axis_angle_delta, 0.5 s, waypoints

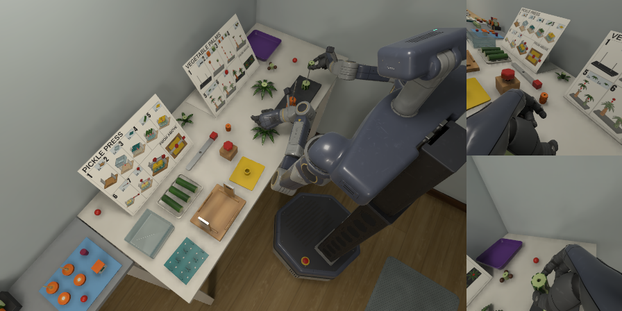R 522 -275 176, 67 30 -68, 42 -91 0, 13, tips 15 27 124, 15 65 125, 7 45 63, -10 42 56, -22 42 51. L 514 63 88, 76 -10 -65, -13 -99 0, 25, tips 15 -19 125, 15 -75 125, 6 -43 74, -10 -40 66, -21 -39 60. Base. Camera -77 639 1170, 40 -28 -87, -63 -78 -3

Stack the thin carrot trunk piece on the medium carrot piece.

right position: 0.1 0.0 -0.7; gripper: 0.0; thumb: 0.0 0.8 -0.1; index: 0.1 -0.8 -0.2; middle: 0.0 0.0 0.0; ring: 0.0 0.0 0.0; little: 0.0 0.0 0.0
left position: 5.0 12.1 -4.0; rotation: 0.01 -0.02 1.00 22.4; thumb: 0.0 0.0 0.0; index: 0.0 0.0 0.0; middle: 0.0 0.0 -0.1; ring: 0.0 0.0 0.0; little: 0.0 0.0 0.0
base: 0.0 0.0 0.0
